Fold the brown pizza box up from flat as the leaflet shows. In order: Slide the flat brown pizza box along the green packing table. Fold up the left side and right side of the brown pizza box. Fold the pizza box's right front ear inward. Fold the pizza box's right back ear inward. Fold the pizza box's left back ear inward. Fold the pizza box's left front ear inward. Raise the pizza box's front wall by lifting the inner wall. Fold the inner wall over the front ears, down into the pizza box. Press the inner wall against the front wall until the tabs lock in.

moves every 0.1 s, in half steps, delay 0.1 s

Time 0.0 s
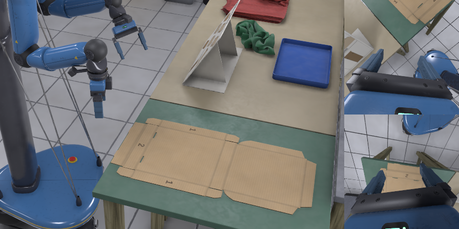C536 R447758604500600500496500600094e379725639 L471757698539583461411524462094e374725745

hold
L510490502505504493500
L525476503512508481500
L537458510520512469500
L542442520528516461500
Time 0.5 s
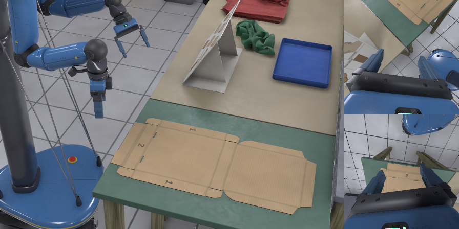C536 R447758604500600500496500600094e380725639 L474755698543582463411532466094e375725745

L542432531531518458500
L537426538535518458500
L531422542537516459500
L525420542538514461500
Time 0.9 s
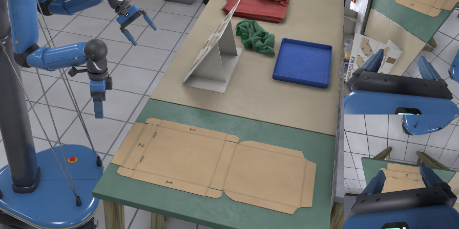C536 R447758604500600500496500600094e380725639 L483740705563573475423562488094e375725745

L520426538534512466500
L515438529530508473500
L510460519520504482500
hold
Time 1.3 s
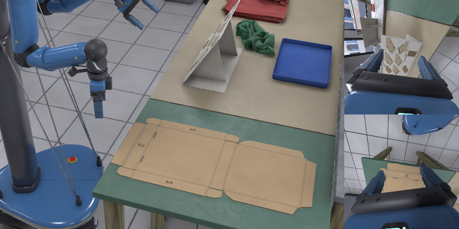C536 R447758604500600500496500600094e380725639 L487725713578560486441580514094e374725746

hold
L500500500
B499497497
B497491489
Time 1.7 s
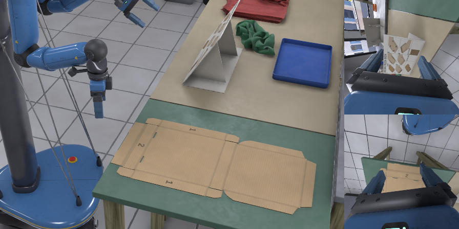C536 R447758604500600500496500600094e380725639 L488723714580558487444581517094e374725746

B494482478
B490473468
B487466460
B486462455
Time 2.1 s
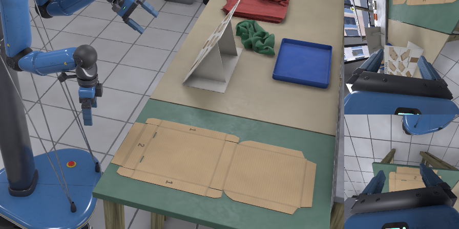C536 R438758590500600499503501600094e374725631 L487723696579558481445581521094e375725738

B485459451
B484459449
B484461451
B486464456
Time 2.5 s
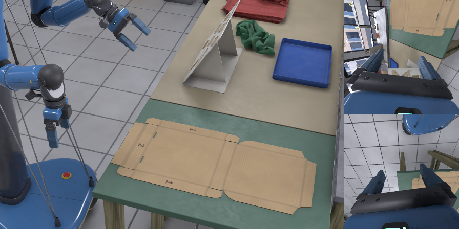C536 R416758561500600500518500598094e360725613 L480723659575558470449581529094e376725718

B489469462
B491476470
B494484481
B498493492
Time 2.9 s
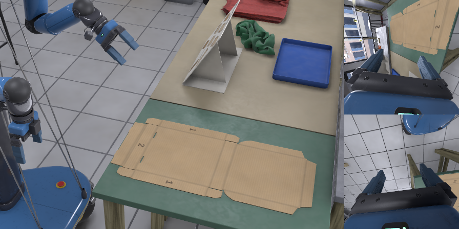C536 R399758545501600500528500596094e346725601 L472722636572558463452581534094e375725703

hold
hold
hold
hold
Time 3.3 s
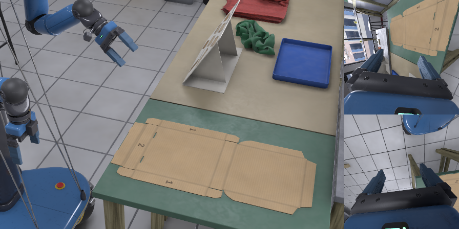C536 R397758544500600499529501596094e344725599 L472723634571558461452581534094e375725701

hold
hold
hold
hold
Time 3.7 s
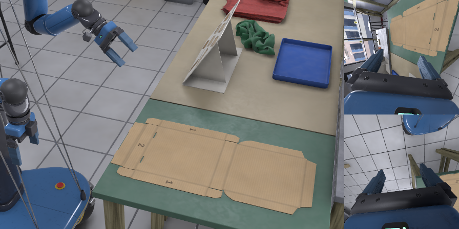C536 R396758543500600500529500596094e344725599 L471722633571558461453581535094e375725701

hold
R528506494498516495460 L511510494494496504460
R558512482498534489460 L522520483490494509460
R586518477500548483460 L532528474486492514460
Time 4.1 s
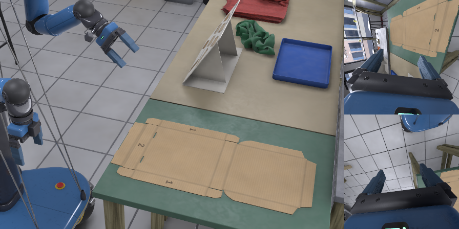C536 R401759543503600498537500593094e345725598 L473724633571559461450581531094e375725701

R605518478500558478500 L541532471481488516500
R615516484503562475462 L545536472478486517460
R617512491508564473500 L546534475478486517466
R618506498513564473500 L545532477480486520500
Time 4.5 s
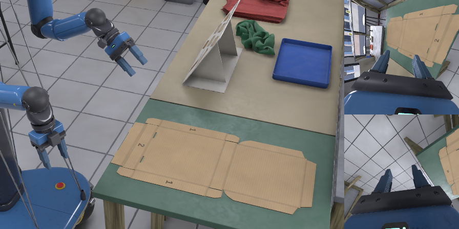C536 R424763539517598496572490568054e352726591 L482731626567562459438577515055e382726695

R616502504517564472500 L545530477478486519500
R616500510521562472500 L546530479478484519500
R616498515523562473500 L548530480478482519500
R616496521529562475500 L552526481477482521500
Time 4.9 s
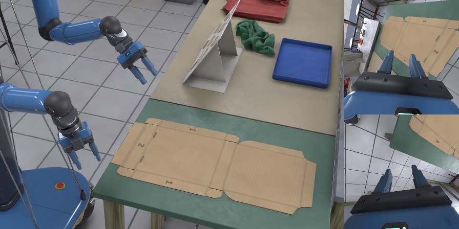C536 R449764540534594497591467525054e362725585 L492738621563564456427568495043e391725689

R613492528533560474500 L551526483476482523500
R611488534535560475500 L553524486474480522500
R609484540539558476500 L554522487474478522500
R607480545545556479500 L555520491474478522500
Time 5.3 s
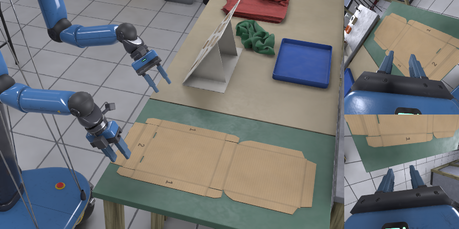C536 R471763546548588500586453479043e372723581 L503744618559566453420554474043e401724684

R604478548548556480500 L556520494474478522500
R601476554550556481500 L557518496474476524500
R599474559554554482500 L559514497473474526500
R596472562557552485500 L559512501473474526500
